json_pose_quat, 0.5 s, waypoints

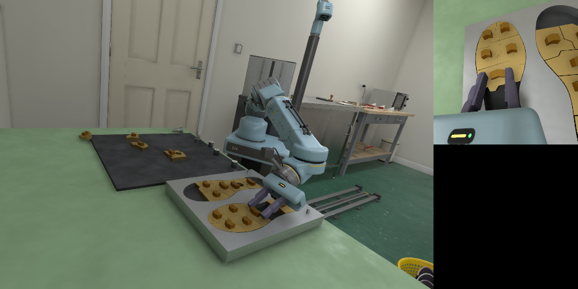R 832 147 43, 67 -50 -55, -60 -80 -1, 33. Camera 1356 172 336, -92 -25 -31, -31 94 17
{"arm": {"position": [0.832, 0.147, 0.043], "rotation": [0.149, 0.833, -0.282, 0.452], "gripper": 0.033}}

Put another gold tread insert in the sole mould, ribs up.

{"arm": {"position": [0.803, 0.097, 0.066], "rotation": [0.176, 0.816, -0.366, 0.411], "gripper": 0.036}}
